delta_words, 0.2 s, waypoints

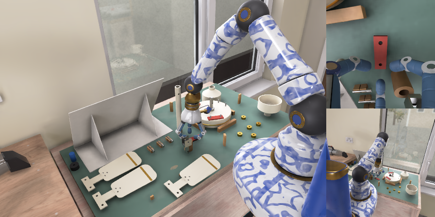R 68 684 867, -8 100 -4, -4 -5 -100, 37, tips 0 -27 133, 23 13 132, -23 13 133. Base. Camera 733, -4 52 85, 100 8 0

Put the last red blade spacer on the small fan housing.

R down 16 tipaway 0 open 1t500501500i500500500m500500500 B500500500
